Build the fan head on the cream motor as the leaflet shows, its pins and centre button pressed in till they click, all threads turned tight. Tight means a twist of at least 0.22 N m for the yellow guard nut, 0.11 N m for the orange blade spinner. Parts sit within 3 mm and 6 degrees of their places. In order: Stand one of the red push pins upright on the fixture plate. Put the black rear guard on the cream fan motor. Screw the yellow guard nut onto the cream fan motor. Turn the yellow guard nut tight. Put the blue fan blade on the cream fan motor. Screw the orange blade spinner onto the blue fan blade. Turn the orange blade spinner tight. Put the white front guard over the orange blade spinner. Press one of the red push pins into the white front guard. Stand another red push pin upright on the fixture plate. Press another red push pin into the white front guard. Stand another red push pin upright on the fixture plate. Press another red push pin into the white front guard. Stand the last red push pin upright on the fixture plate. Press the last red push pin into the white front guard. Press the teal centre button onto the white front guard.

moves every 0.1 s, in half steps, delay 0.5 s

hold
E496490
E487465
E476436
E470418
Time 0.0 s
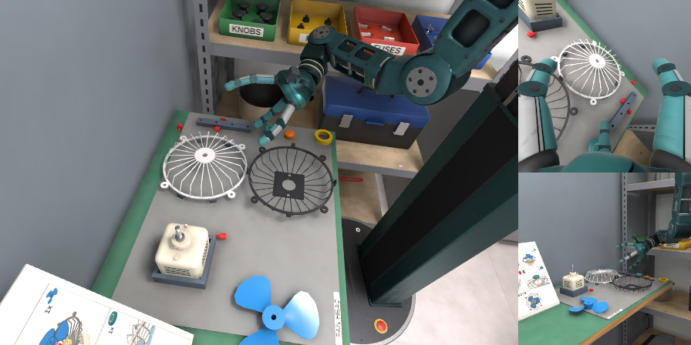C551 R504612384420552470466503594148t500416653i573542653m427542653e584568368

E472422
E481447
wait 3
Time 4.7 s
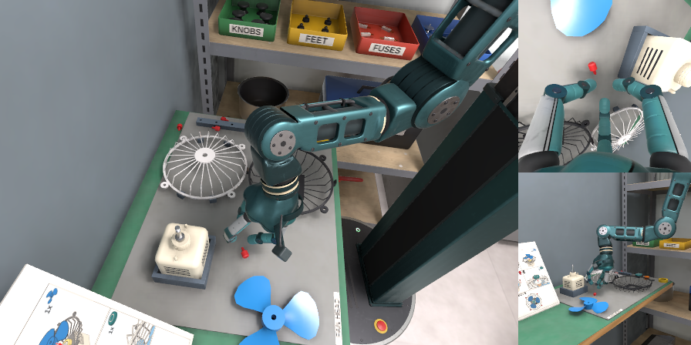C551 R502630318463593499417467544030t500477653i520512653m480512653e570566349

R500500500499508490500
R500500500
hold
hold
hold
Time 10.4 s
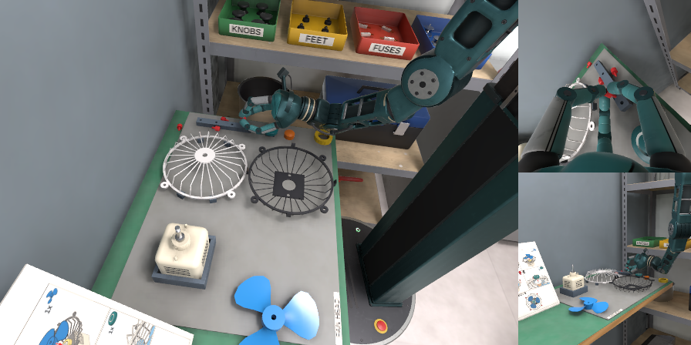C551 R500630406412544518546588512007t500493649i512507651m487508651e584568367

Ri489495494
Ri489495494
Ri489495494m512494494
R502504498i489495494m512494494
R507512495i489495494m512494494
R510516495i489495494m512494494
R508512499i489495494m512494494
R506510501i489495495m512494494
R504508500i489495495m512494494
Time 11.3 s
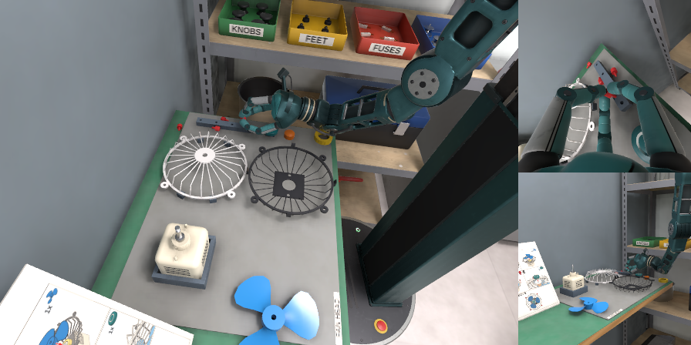C551 R500630406412543519546588512007t500493649i512507651m487508652e584568367

R504508500i489495495m512494494
R506508501i489495494m512494494
R506506503i489495494m512494494
Ri489495494m512494494
Ri489495494m512494493
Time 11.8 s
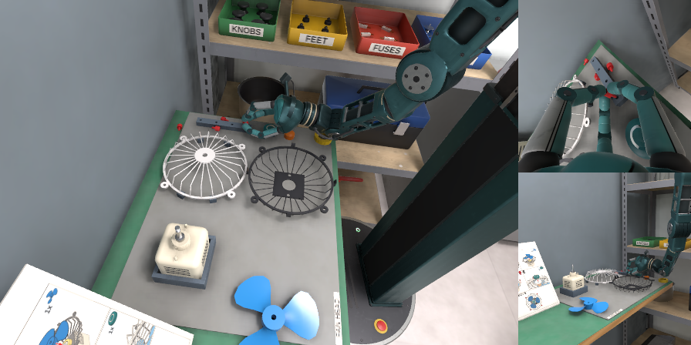C551 R502633405412543519546588512007t500493649i512507651m487508652e582567370

Ri489495494m512495493
Ri489495494m512494493
Ri493497497m507497497
R502502500498500500500t500501500i499499500m501499500
Rt500499500i501500500m499500500
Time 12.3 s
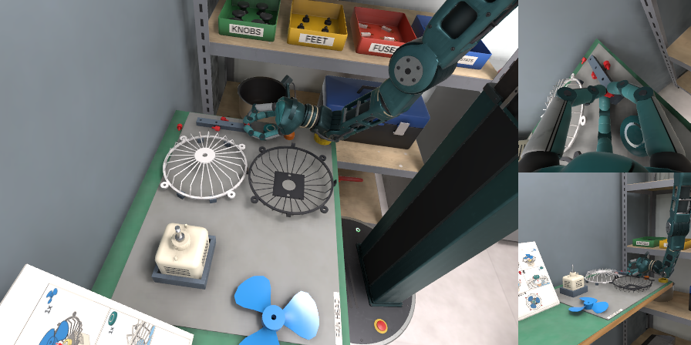C551 R503635405412543519546588512007t500493649i512507652m487508652e579566373

R502502500500500498500t500498500i501501500m499501500
R500496500t500497500i501501499m498501500
R500480500t500497500i502501499m497502500
R500464500t500490502i506504500m493504500
R505454492502492498500t500483503i511506501m489506500
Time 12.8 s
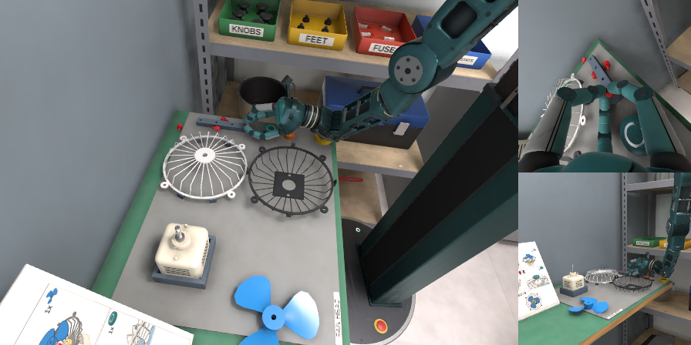C551 R503635405412543519545588511008t500493649i512507652m487508652e579566374

R514444477505474492500t500479503i515508501m486508501
R524446460507460485500t500479501i516509500m484509500
R536468439510454473500t500480500i516509500m484509500
R543488424509454465500t500481500i516509500m484509500
R546496416510456461500t500482500i516509500m484509500
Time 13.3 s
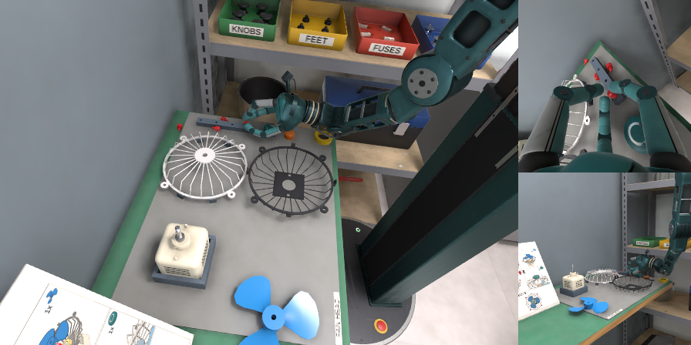C551 R503632405412544518546588511014t500490649i515509651m484509652e586568365

R546498414512456459500t500483500i516509500m484509500
R544498414516452457500t500483500i516509500m484509500
R544496416522448456500t500485500i516509499m484509499
R542496417530444455500t500483500i516509499m484509499
R537498423534444455500t500484500i514508499m487508499
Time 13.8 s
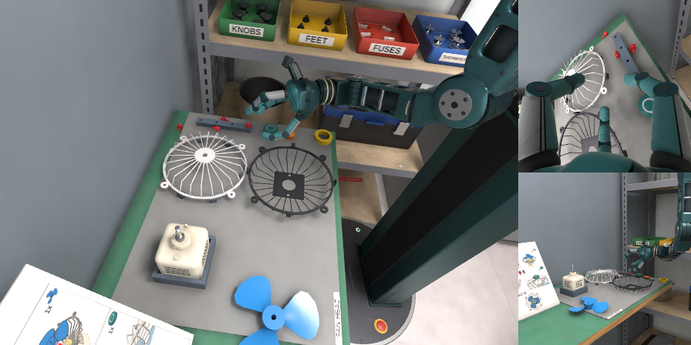C551 R511622391421560493555576534074t500454652i539522653m460523653e595568351

R525498440535452451500i509505500m492505500
R514498459532462453500
R504498478525474464500t500498500
R501498490518486478500t500499500
R500500496509494489500
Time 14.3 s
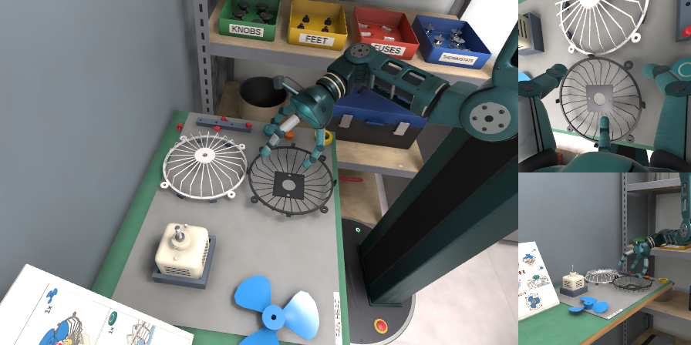C551 R524622368459589480556541572131t500427653i564537652m435538653e603567346

R500500498
hold
hold
hold
R498500500
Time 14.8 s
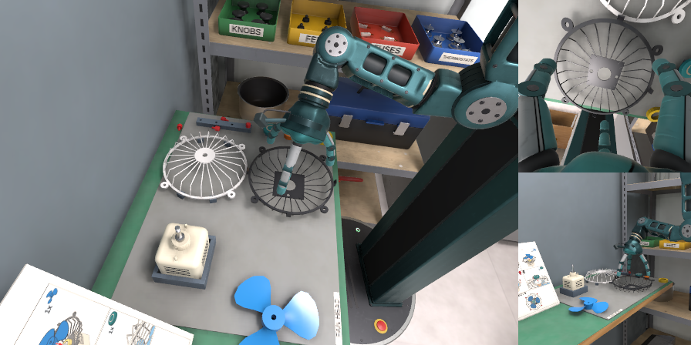C551 R529622359497600498539503592148t500415652i573542652m427542652e600568355

hold
hold
R502524500
R504546498
R504550498
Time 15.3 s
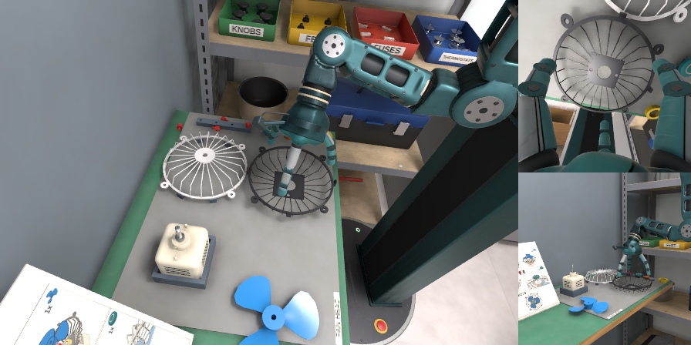C551 R529622359500600500537500593148t500415652i573542652m427542652e599568355

R502542500
R500536500
R500530500
R500516500
R500504500
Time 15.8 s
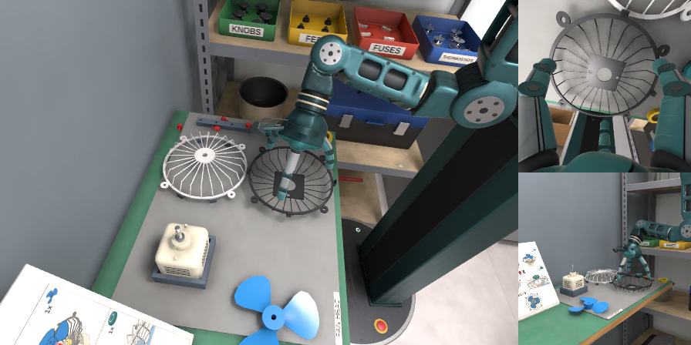C551 R529625358500600500537500593148t500415652i573542652m427542652e599568355

R500500500
hold
Rt500493497i507504497m494504497
hold
hold
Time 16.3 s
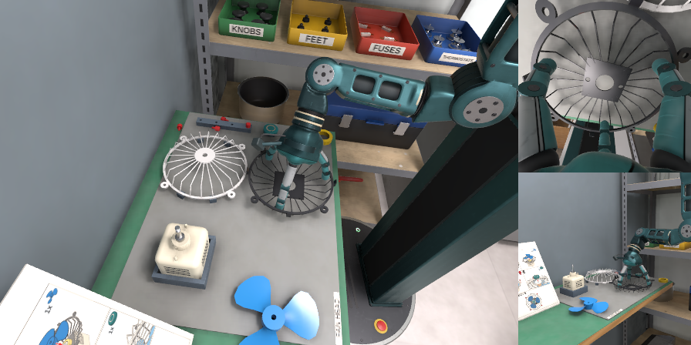C551 R530635358500600500537500593148t500415652i573542652m427542652e599568355

Rm497502498
Rt500496497i504502497m495503496
Rt500495496i505503496m493504495
Rt500493495i507504495m491505494
Rt500492496i509505494m489506493
Rt500491496i511506493
Rt500490497i511506494m490506495
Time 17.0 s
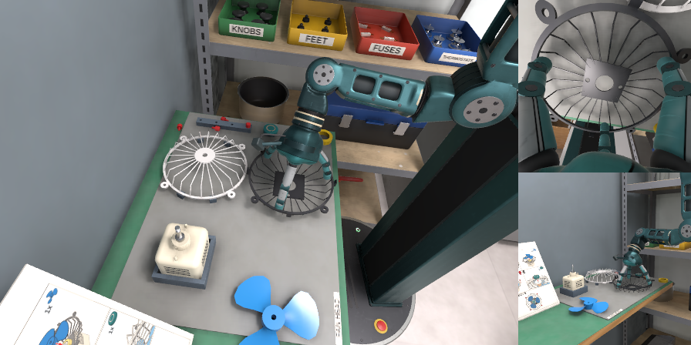C551 R530635358500600500537500593148t500410650i578545650m423544651e599568355

hold
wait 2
R500474500
R500446500
R500430500
R500426500
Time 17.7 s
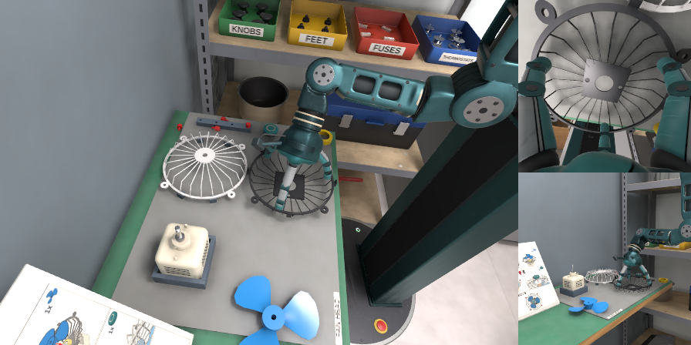C551 R530635358500600500537500593148t500410650i577545650m423545650e599568355

R500440500
R500462500
R500482500
hold
hold
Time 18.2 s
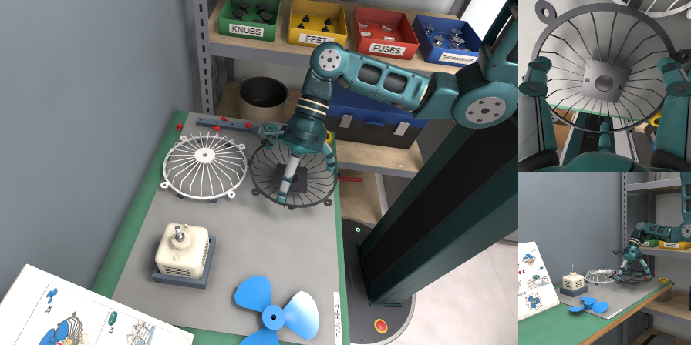C551 R530626358499600500537500593148t500410651i577545650m423545651e600568355

hold
R500494500
R500482500e498482500
R500468500e498466500
R500466500e498460500
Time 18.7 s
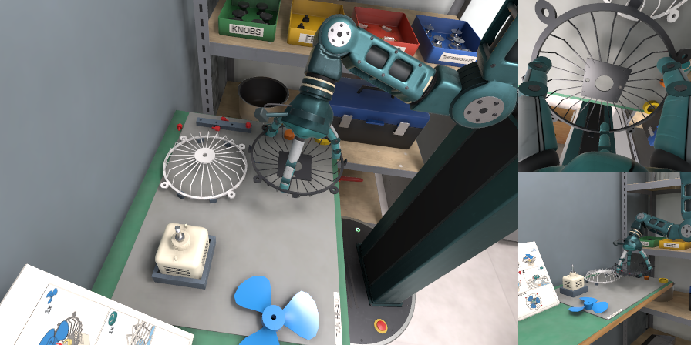C551 R530617358500600500537500593148t500410651i577545650m423545651e599568355

R500474500e498472500
Re498488500
hold
hold
R500498500
hold
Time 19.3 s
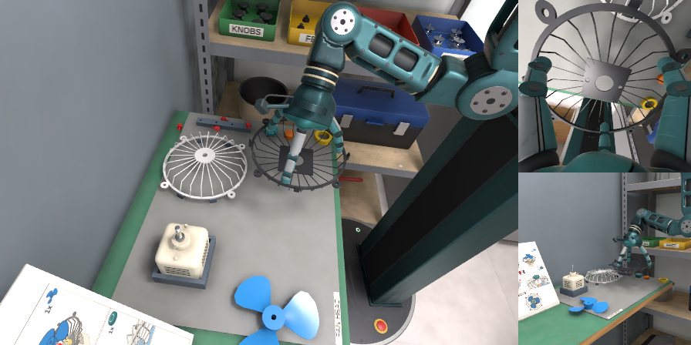C551 R530612358500600500537500593148t500410651i577545650m423545651e599563355

B502500500
B511500500
B526500500
B538500500
B541500499
B534500499
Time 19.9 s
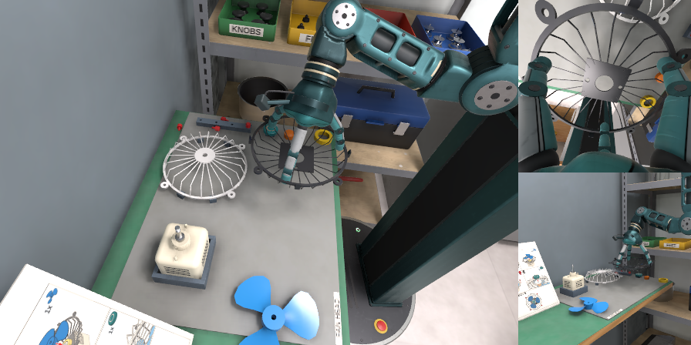C551 R529610358500600500537500593148t500410651i577545650m423545651e599561355

B519500500
hold
hold
hold
hold
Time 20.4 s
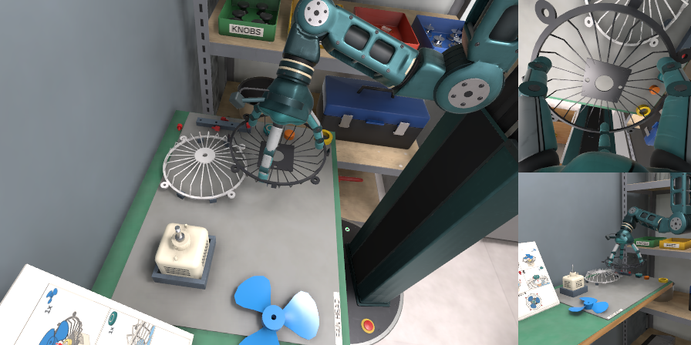C551 R518609358499600500537500593148t500410651i577545650m423545651e585561355

hold
hold
hold
hold
hold
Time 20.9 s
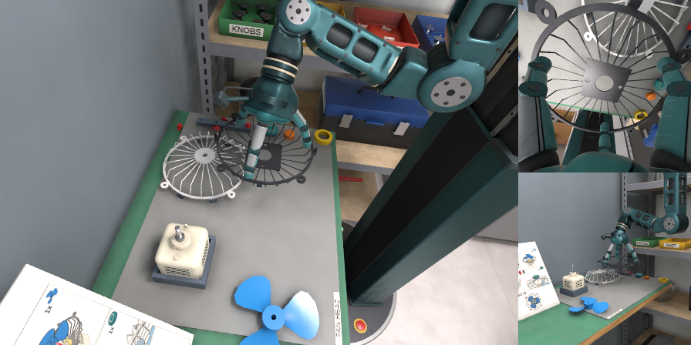C551 R512609358500600500537500593148t500410651i577545650m423545651e580561355

R499472494503502508500
R487450483507504517500
R471444459504500518500
R459452438503494514500
R448468425501488508500
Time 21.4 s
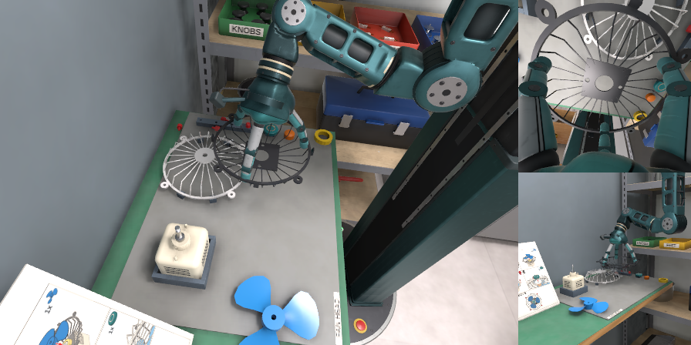C551 R510610358500600500537500593148t500410651i577545650m423545651e580561355

R443486417498486502500
R439498414496488498500
R437500414496492496500
R437500414497494494500
R439498416497496494500
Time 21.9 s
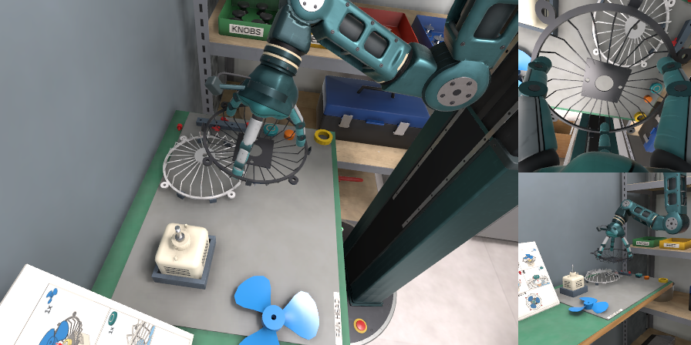C551 R505599350488599504537501593148t500410651i577545650m423545651e581561356

R439498416497502492500
R443500419497506488500
R454510436499512490500
R468520459499516492500
R485532483498512496500
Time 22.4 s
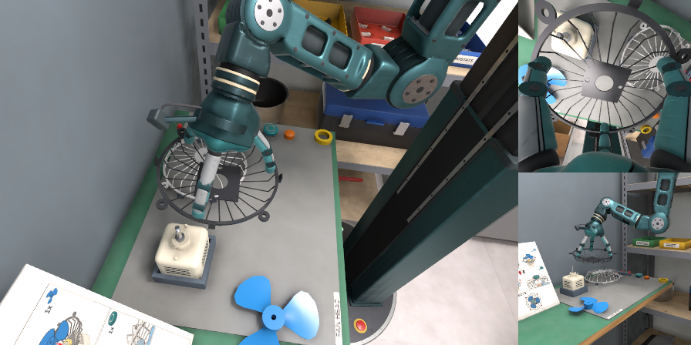C551 R489597327490599502528501596148t500410651i577545650m423545650e561561355

R496536496
R502534502
R502526502
R500514502
hold
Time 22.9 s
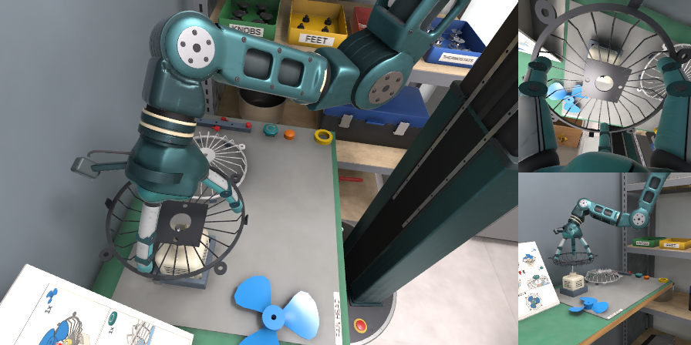C551 R476599309500600502535499594148t500410651i577545650m423545650e543556347

hold
hold
hold
hold
hold
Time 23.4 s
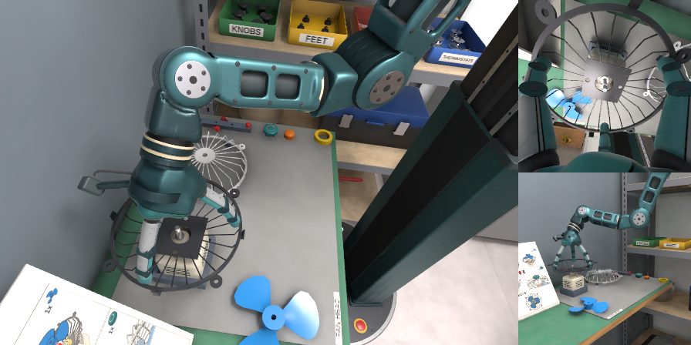C551 R476607308500600501537499593148t500410651i577545650m423545650e544556347

R500508500498500500500
R498516500
R498518502
R500516502
R500516500
R500516500
R500514498
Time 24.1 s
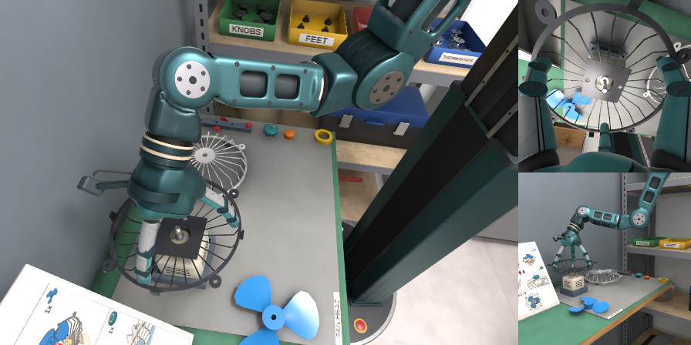C551 R475608308500600500537500593148t500410651i577545650m423545650e544556347

R500512500
R502506500
hold
hold
R500500500
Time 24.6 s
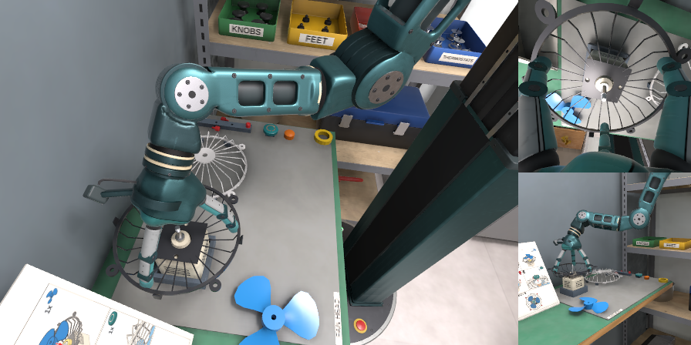C551 R475613308500600500537500593148t500410651i577545650m423545650e544556347

hold
hold
R500502500t500499499i502501500m498501499
Rt500501499i501500500m500500499
Rt500503501i498499501m502499501
Rt500505502i496498502m504498502
Rt500505502i496498502
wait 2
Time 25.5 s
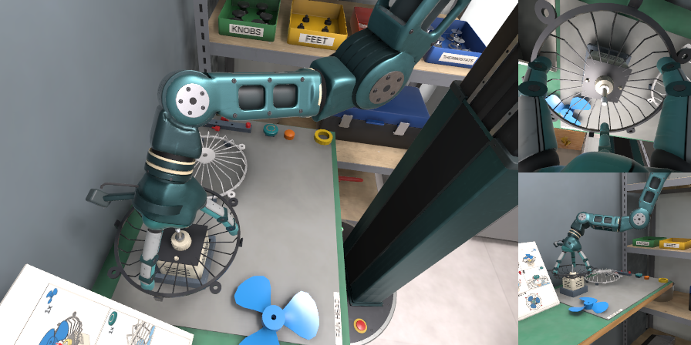C551 R475614308500600500537500593148t500410650i577545651m423545651e544556347

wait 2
R500472500t500505500i495497500m505497500
R500444504502500502500t500511500i490494500m510494500
R493442530507496511500t500511500i490494500m510494500
R485454559514490519500t500509500i491495500m510494500
R481470583520486526500t500506500i491495500m510494500
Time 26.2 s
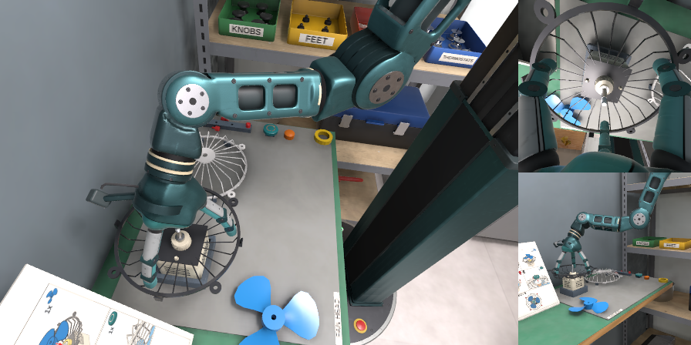C551 R475614308500600500537500593148t500416652i574542652m426543652e544556347

R477484596523484530500t500505500i491495500m510494500
R479494603530484529500t500505500i491495500m510494500
R483498603532484525500t500507500i490494500m510494500
R487500601534482521500t500508500i490494500m510494500
R491500604537480515500t500509500i490494500m510494500
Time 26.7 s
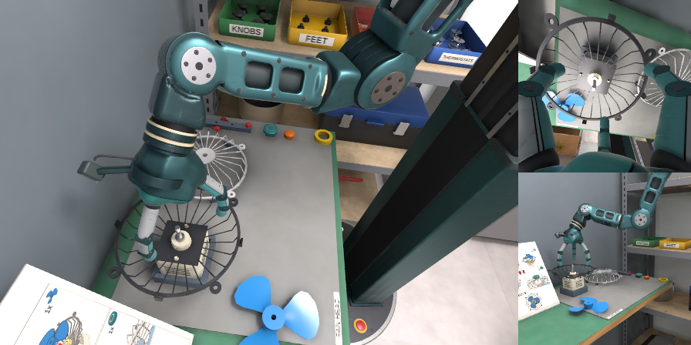C551 R473603315492600505534498594126t500429652i562536653m439535653e546557349

R495500604539480510500t500508500i490494500m510494500
R501502604540478506500t500508500i490494500m505497500
R505502603540476500500t500508500i495497500m505497500
R513502604543474496500t500511500i496498500
R521502602543472494500t500504500m501499500
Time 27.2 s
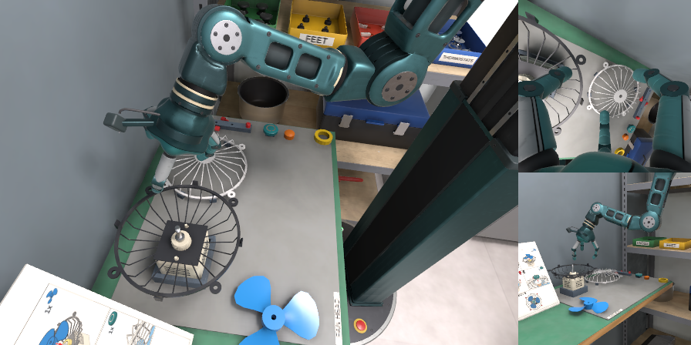C551 R468601342465590526521480596095t500439653i547527653m454526653e555560355

R527502601543470492500t500507499i488493497m511494497
R537502598541466488500t500502500i499500500m501499500
R548500593542464484500t500502500i501500500m501500500
R561500586540462477500t500503500i505503501m496502501
R569500578539460473500t500503500
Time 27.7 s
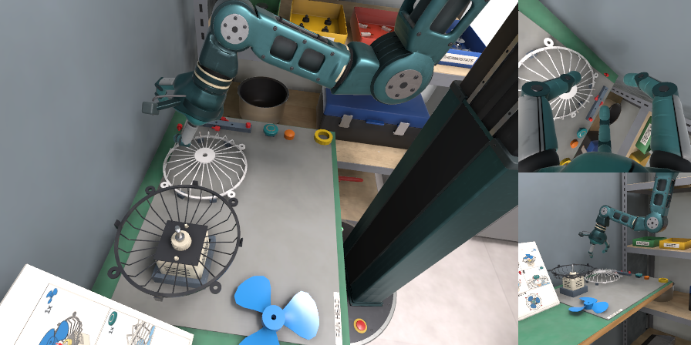C551 R468601369455577546504450587071t500451653i536521653m464521653e560561358

R580500569535460471500
R589500558531462467500
R595500543525464464500
R600504531519464462500
R601510521514468459500
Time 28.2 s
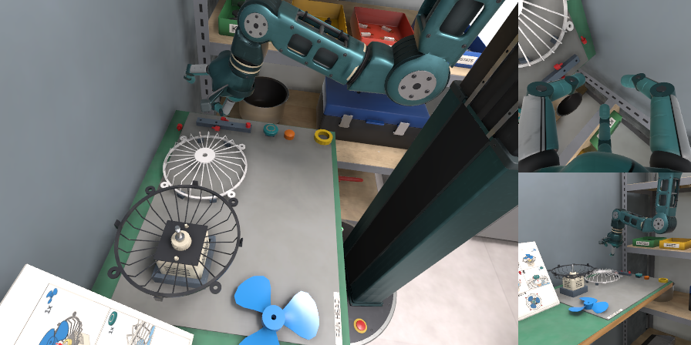C551 R478601395446562556473423558061t500458652i532519652m468519652e569562358

R601520511508470459500
R598528501500472458500
R595536492494476455500
R592544486488478457500
R588550482484480458500
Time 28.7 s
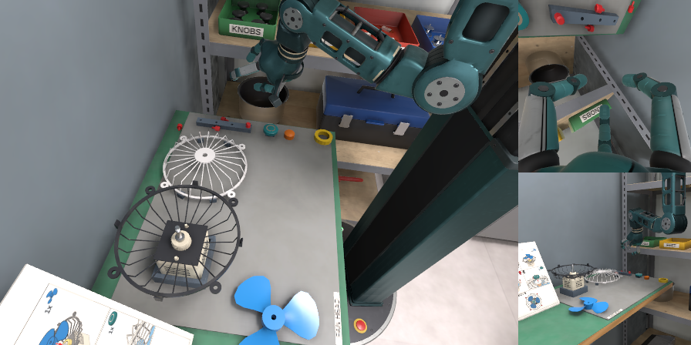C551 R504601412444565551432429516062t500461652i534520653m466519652e581561353

R584554479478480458500
R580556477473482459500
R572556476469484461500
R562552475469486465500
R544540482474490474500
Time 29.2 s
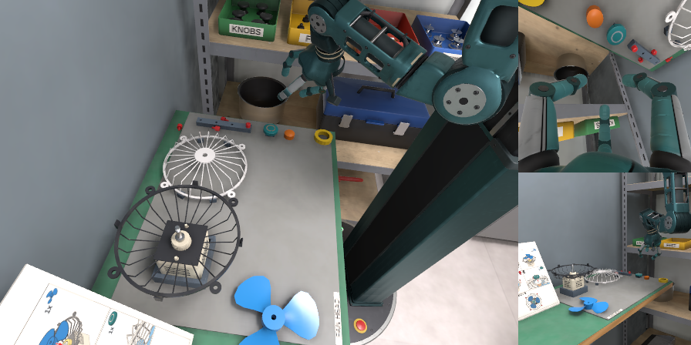C551 R531610411462585536408461496062t500461652i534520653m466519652e586560346

R529526487484494480500
R515512493493498489500
hold
R500500500500500500500
hold
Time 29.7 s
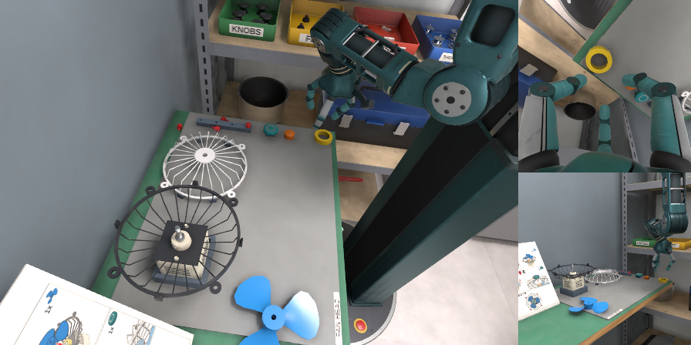C551 R553625404491599508401493485062t500461652i534520653m466519652e582560346

hold
hold
hold
R496518500
R494536499
R496540502
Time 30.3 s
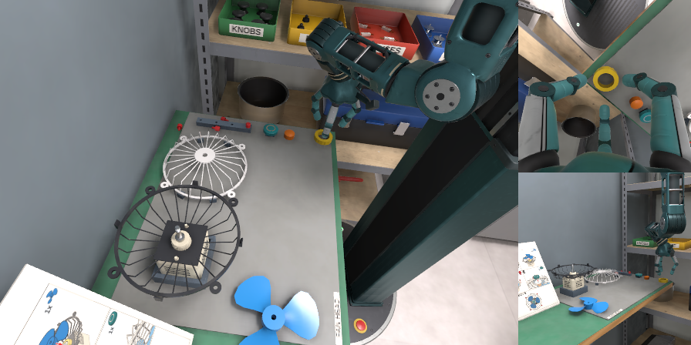C551 R557629402500600500402500483062t500461652i534520653m466519652e580561348

R498534502
R498526500
R500520498
R500510500
hold
R500500500
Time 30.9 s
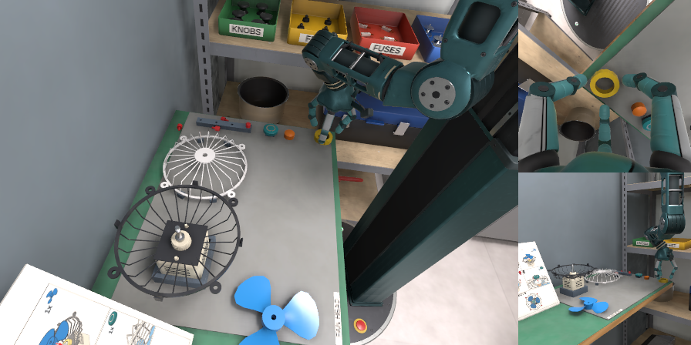C551 R556636402500600500401500483062t500461652i534520653m466519652e579561349

hold
Rt500502500i497499500m502499500
Rt500505500i496497500m504498500
Rm504498500
Rt500505500i496497500m504498500
Rt500505500i496497500m504498500
Rt500505500i496497500m504498500
Rt500501500i499500500m501500500
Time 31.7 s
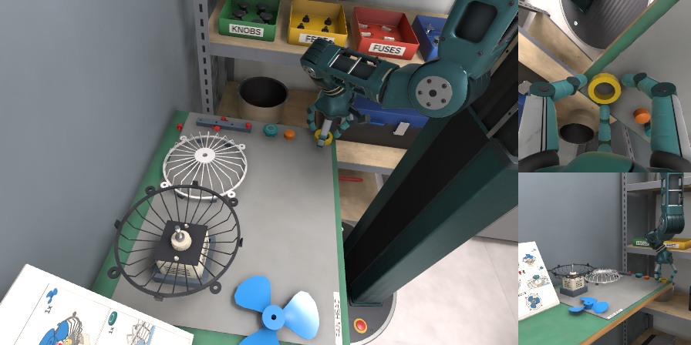C551 R556639402500600500402500483062t500461652i534520653m466519652e578561350

Rt500505499i493496498m507496498
Rt500510497i486492495m513493495
Rt500514495i482490493m517490493
hold
hold
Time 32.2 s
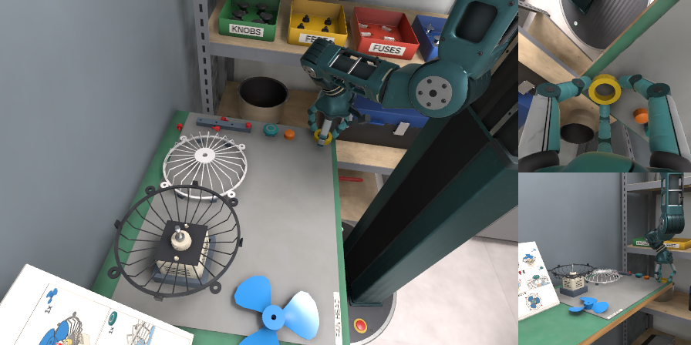C551 R556639402500600500402500483049t500468653i529517653m471517653e578561350

R498470500
R492440501502496502500
R472422503511484511500
R451414506520474520500
R435414504524466522500
R426420499522462522500
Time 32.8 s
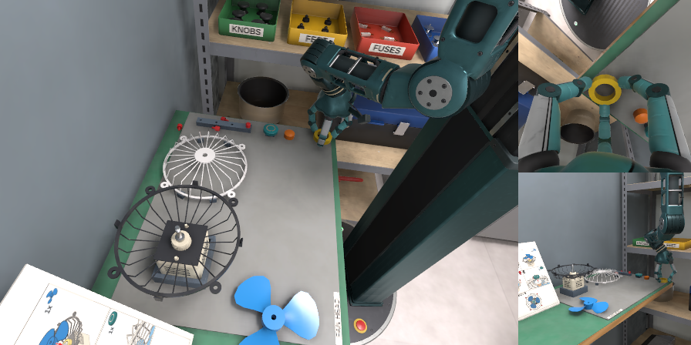C551 R556639402500600500402500483046t500469652i527516653m473516652e578561350

R418426495518460522500
R413436490514458519500
R407450480509454513500
R402462471505454509500
R401476461504454504500
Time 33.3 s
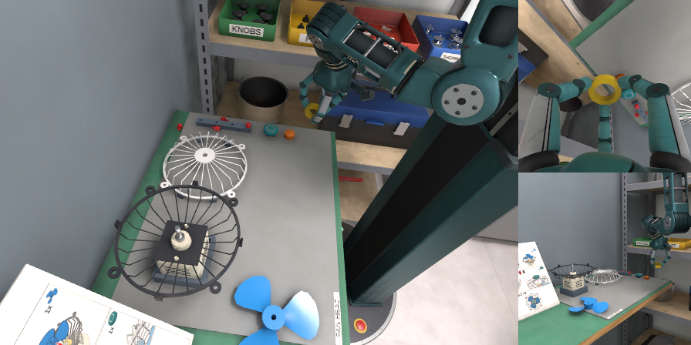C551 R544617403485598513408491462046t500469652i527516653m473516652e585560346

R402488449504452502500
R407496440504452500500
R412500434504454500500
R418500428504456500500
R425500421504456498500
